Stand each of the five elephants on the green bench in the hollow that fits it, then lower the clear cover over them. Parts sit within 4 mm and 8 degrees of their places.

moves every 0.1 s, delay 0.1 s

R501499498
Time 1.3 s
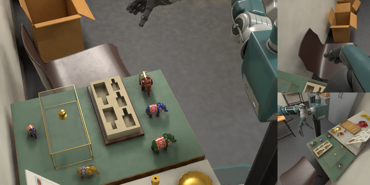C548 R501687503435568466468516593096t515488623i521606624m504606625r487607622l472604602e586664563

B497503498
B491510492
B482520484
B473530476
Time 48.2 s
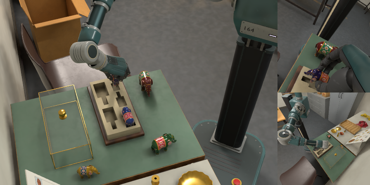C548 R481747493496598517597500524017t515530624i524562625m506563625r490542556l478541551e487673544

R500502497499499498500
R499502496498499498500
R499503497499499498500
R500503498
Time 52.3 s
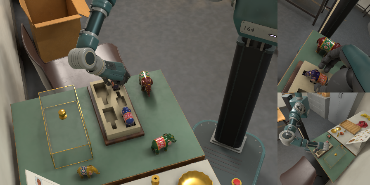C548 R480751491500599515597497523031t515524624i524570626m506570625r490540565l478539559e486675541

R493489475499515500500t500495500i500505500m500505500
R491491471499517501500i500504500
R491493469499518501500
R491492469498518501500
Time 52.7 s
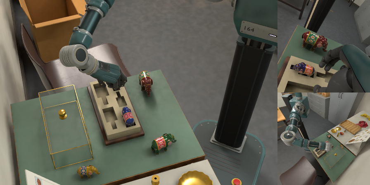C548 R476746479503599513600497501040t515519624i524575626m506574625r490540566l479539560e485679536

R492492470498518501500
R491493470498518501500
R491494469498518501500
R492495469498518502500
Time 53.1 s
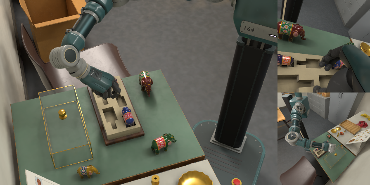C548 R471743466505599510597497474041t515519624i524575626m506575625r490540566l479539560e484682530

R492495469498518502500
R492495470499518502500
R491495470499519502500e499502488
R491496469498519502500e499501488
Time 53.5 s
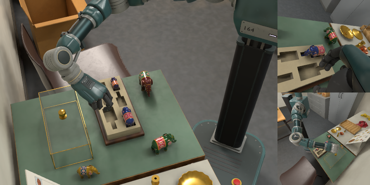C548 R467741452506600507586499449041t515519624i524575626m506575625r490540566l479539560e484684525

R492497469498518502500
R492498470499518502500
R492498469499518502500
R492499469499518502500
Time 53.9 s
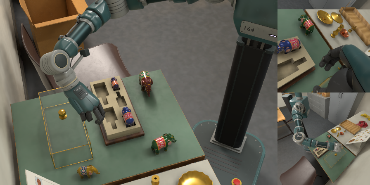C548 R462740439505600504569499427041t515519624i524575626m506575625r490540566l479539560e484685519

R492499470499518502500
R492499470499518503500
R492499469499518503500
R492499469499518503500
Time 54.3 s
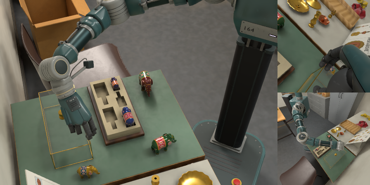C548 R457740425504600502547500412041t515519624i524575626m506575625r490540566l479539560e484687512

R492499469499518503500
R492499470499518503500e501499481
R493500471499517502500
R493502474499516502500
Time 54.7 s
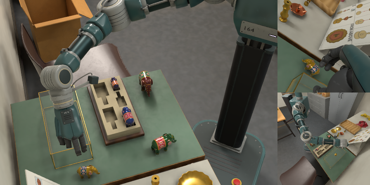C548 R453740412501600500521500402041t515519624i524575626m506575625r490540566l479539560e484687504

R495506480500513502500
R497508486500509502500
R499505493
hold
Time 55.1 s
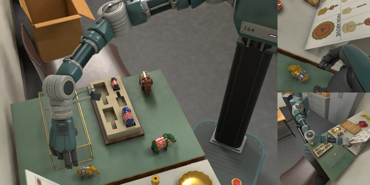C548 R450743404500600500505500400041t515519624i524575626m506575625r490540566l479539560e485689499

R502499501
R502499501
R503501501
R508508500500501500500
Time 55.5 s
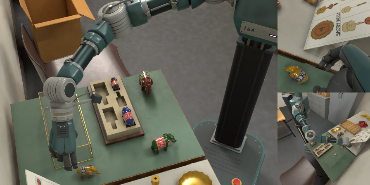C548 R450743404500600500505500400041t515519624i524575626m506575625r490540566l479539560e485689499

R513516500500502500500
R517521500500502500500
R517522500500503500500
R514521500
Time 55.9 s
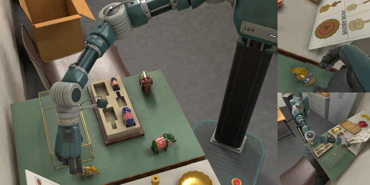C548 R455751403500600501502501400041t515519624i524575626m506575625r490540566l479539560e486692501

R510519500
R506518501
R503514501
R502508501
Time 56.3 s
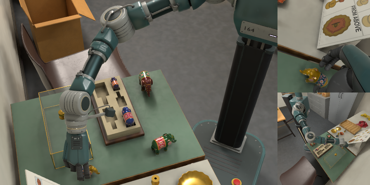C548 R458759403500600501500501400041t515519624i524575626m506575625r490540566l479539560e487695501

hold
hold
Rt500503500i500496500m500497500
Rt500509500i500491500m500492500
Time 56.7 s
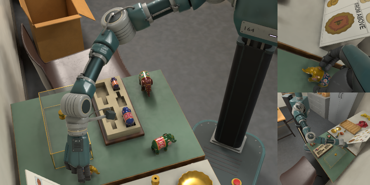C548 R458760403500600500500500400039t515519624i524574626m506574625r490540566l479539560e488696500

R501499500t500512500i500487500m500488500
Rt500511500i500494500m500490500
Rt500503500i500494499m500495500
Ri500497499m500499499
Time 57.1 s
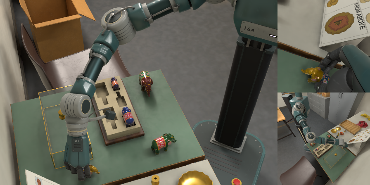C548 R458760403500600500500500400022t515527625i524565626m506565626r490540566l479539560e488696500

Rt501507498i499495499m500498498r500501498l500500498
Rt502512496i499494498m500496497r500500497l500500497
hold
Rt501512497i499493498m499494498r500500497l501500497
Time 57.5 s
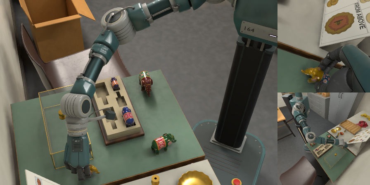C548 R458761403500600501500501400021t515528624i524564625m507565625r491540563l479539557e488696500

Rr500500497
Rl501501498
Rr500500497l500500498
hold
Rr499501497l500500498
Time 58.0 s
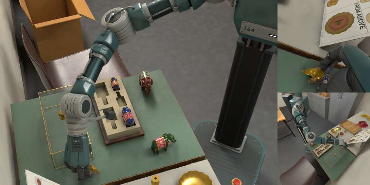C548 R458761403500600500500500400021t515528624i524563626m506565625r491540560l479539554e488696500

R502497501
R501490501e498494501
R501481500r500501499l500501499e496490501
R502469500
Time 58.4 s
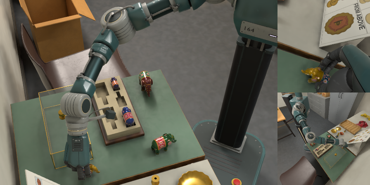C548 R458758403500600500500500400021t515528624i524563626m506565625r490541557l479540552e487693501

R503462503500499500500
R504460510500493500500m500495499r500501499l500501499
R507464518500487500500
R510472523500483499500
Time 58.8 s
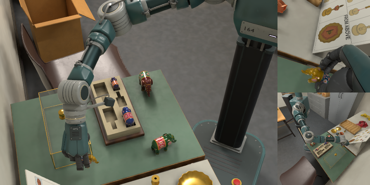C548 R459743406499600500507500400021t515528624i524563626m506565625r490542556l478541551e484687507

R511480525500482499500
R511486525500481499500
R510491525500481499500
R511496526501481499500
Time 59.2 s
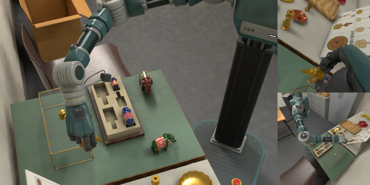C548 R463735416500600500534500406021t515528624i524563626m506565625r490542556l478541551e483685514

R511498526501481499500
R511500526500482499500
R511502525500482499500e500496511
R510502525500481500500
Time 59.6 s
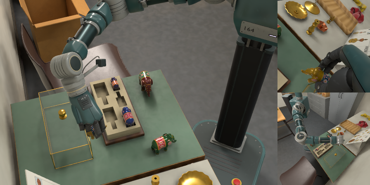C548 R468735427500600500558500418021t515528624i524563626m506565625r490542556l478541551e483684520

R511502525501481500500
R511503526501482499500
R511504526501482499500
R510503525500481499500
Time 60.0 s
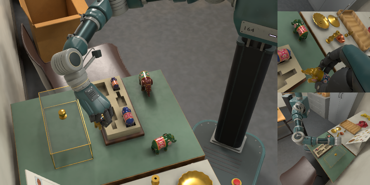C548 R472736438500600500578500438021t515528624i524563626m506565625r490542556l478541551e483683524

R510503525500481500500
R511503525501482500500
R511503526501482500500
R511504526501482499500
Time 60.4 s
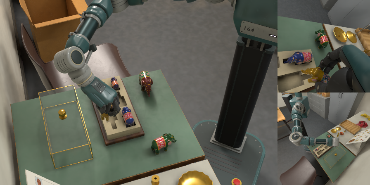C548 R476738448500600501592500462021t515528624i524563626m506565625r490542556l478541551e484682528

R511504525501481499500
R510503525500481500500
R511503525500482500500
R511503526501482500500
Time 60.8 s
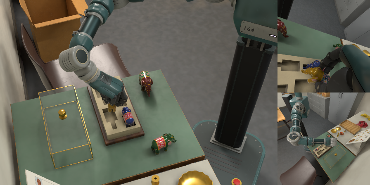C548 R481740459500600501599500489021t515528624i524563626m506565625r490542556l478541551e484680532

R510505526501482500500
R510507523501483499500
R509508521500485499500
R508509517500487500500
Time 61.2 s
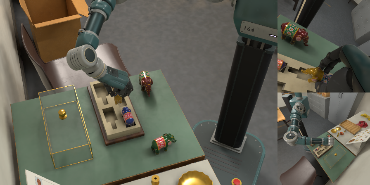C548 R485743469500600501599500515021t515528624i524563626m506565625r490542556l478541551e485679536

R506509513500491500500
R504506507501495500500
hold
hold
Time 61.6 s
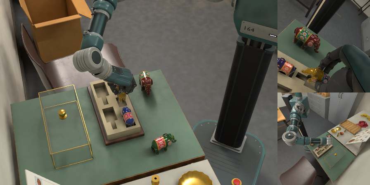C548 R487746474500600502596500526021t515528624i524563626m506565625r490542556l478541551e485679537

hold
Rm500494497r499501500
R501500499498501500500
R500502498497501499500
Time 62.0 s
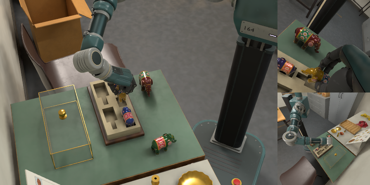C548 R486746473500600501597500526021t515528624i524563626m506564625r490543556l478541551e485679537

R500503499496501499500
R501503499496501499500
R501503499
R501504500
